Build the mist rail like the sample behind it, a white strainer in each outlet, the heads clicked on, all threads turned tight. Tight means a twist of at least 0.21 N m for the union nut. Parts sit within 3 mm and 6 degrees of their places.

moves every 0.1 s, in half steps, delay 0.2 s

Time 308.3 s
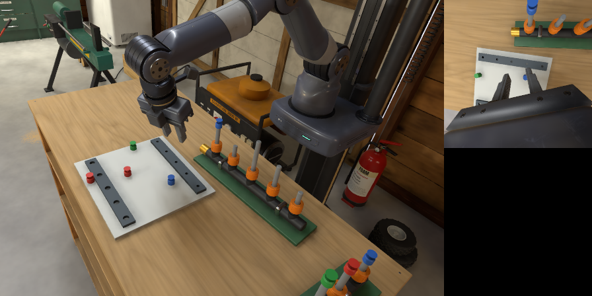C537 R478608404520594528581500442035e528528440

R473512492500566500500
R473514492500568502500
R473512490500568502500
R471512490500566500500
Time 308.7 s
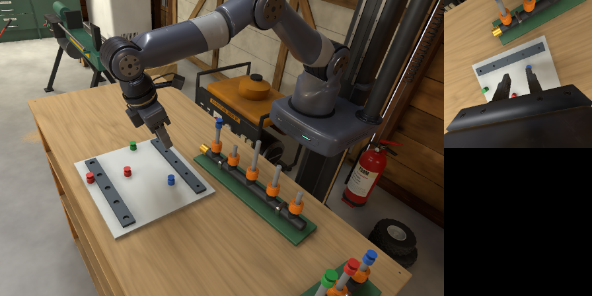C537 R472611402531594515542500409035e520536441

R471514490500566500500
R469514490500566500500
R469512490500568500500
R469512490500568502500
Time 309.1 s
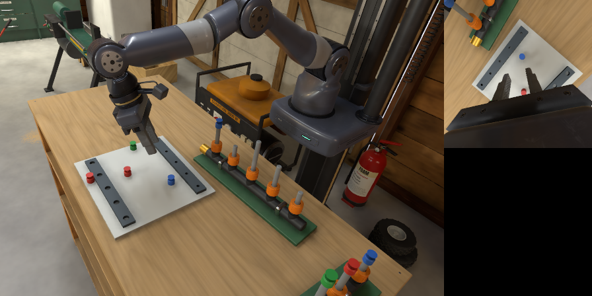C537 R465614399534594498494500400035e515542444

R469512492500566502500
R467512491500566500500
R467512489500566500500
R467512491500568502500
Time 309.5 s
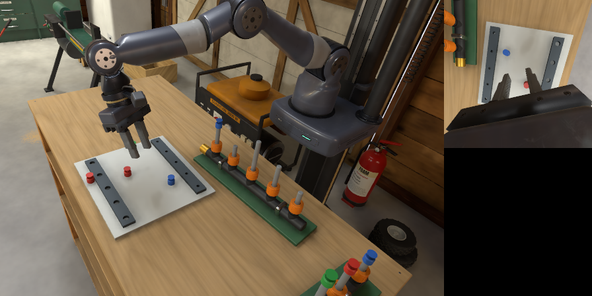C537 R458617397529594482446501416035e513543448

R467512491500568502500
R465512493500568500500
R463512493500566500500
R464512495500566502500
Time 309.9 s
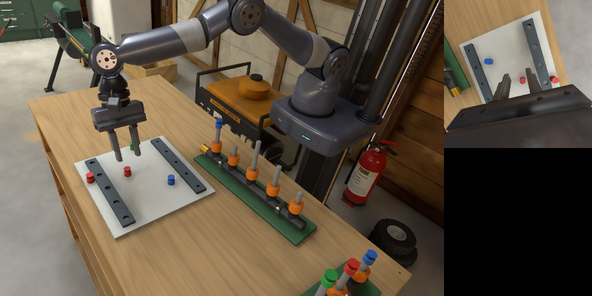C537 R450620395516594470411500454035e512541450

R464512495500566502500
R464512495500568500500
R464514495500568500500
R464514497502568500500
